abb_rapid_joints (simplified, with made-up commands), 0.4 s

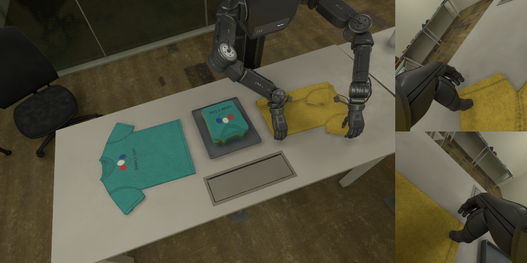R joints 91 32 -125 92 42 -49 94, 589 -155 23, 0 0 -100, 100 -8 1, 41, tips 13 13 104, 18 66 105, 4 66 105, -10 66 102, -23 68 92. L joints 80 21 -109 53 82 -30 23, 694 131 24, 0 0 -100, -94 34 0, 41, tips 13 -13 104, 18 -66 105, 4 -66 105, -11 -66 102, -23 -68 92. Torso joints 668. Base. Camera 1068 -637 997, -54 10 -83, 31 94 -10
T_ROB_R: MoveAbsJ [90.9,32.3,-124.5,92.5,42.2,-48.9,94.5], v10, fine, tool0;
T_ROB_R: g_MoveTo 41.0;
T_ROB_R: Set_thumb [12.9,12.6,104.1];
T_ROB_R: Set_index [17.7,66.1,105.3];
T_ROB_R: Set_middle [3.6,66.4,105.0];
T_ROB_R: Set_ring [-10.3,65.9,102.4];
T_ROB_R: Set_little [-23.4,67.8,91.8];
T_ROB_L: MoveAbsJ [80.3,20.8,-109.5,52.7,81.7,-30.4,22.8], v10, fine, tool0;
T_ROB_L: g_MoveTo 40.8;
T_ROB_L: Set_thumb [12.9,-12.9,104.4];
T_ROB_L: Set_index [17.7,-66.0,105.1];
T_ROB_L: Set_middle [3.8,-66.4,105.2];
T_ROB_L: Set_ring [-10.6,-66.3,101.8];
T_ROB_L: Set_little [-23.4,-67.6,91.7];
Set_torso [668.4];
Set_base [0.0,0.0,0.0];

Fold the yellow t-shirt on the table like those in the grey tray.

T_ROB_R: MoveAbsJ [89.5,31.9,-124.4,91.4,41.1,-48.4,95.0], v30, fine, tool0;
T_ROB_R: g_MoveTo 41.4;
T_ROB_R: Set_thumb [12.8,12.7,104.1];
T_ROB_R: Set_index [17.3,66.2,104.8];
T_ROB_R: Set_middle [2.9,67.0,105.0];
T_ROB_R: Set_little [-23.4,67.9,91.8];
T_ROB_L: MoveAbsJ [78.4,19.8,-109.0,50.4,82.0,-29.3,21.5], v40, fine, tool0;
T_ROB_L: Set_thumb [12.8,-12.3,104.8];
T_ROB_L: Set_index [17.7,-66.6,104.8];
T_ROB_L: Set_middle [3.6,-66.4,104.5];
T_ROB_L: Set_ring [-10.7,-66.6,101.7];
T_ROB_L: Set_little [-23.3,-67.6,91.6];
